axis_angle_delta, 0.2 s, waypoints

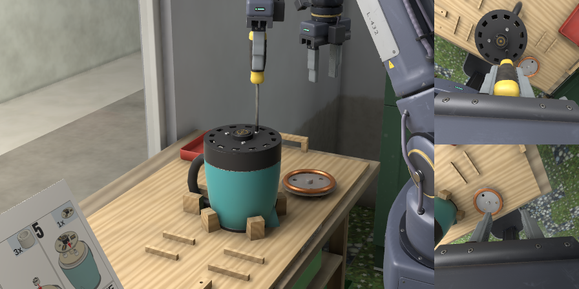R 426 -289 254, 0 0 -100, -43 -90 0, 50. L 469 -39 339, 2 2 -100, 42 -91 -1, 29. Base. Camera -36 1041 652, 45 -81 -38, -88 -48 -2

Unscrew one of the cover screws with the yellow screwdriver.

right position: 0.0 0.0 0.0
left position: -0.1 0.0 -0.5; rotation: -0.01 0.02 1.00 30.0; gripper: 0.0
base: 0.0 0.0 0.0
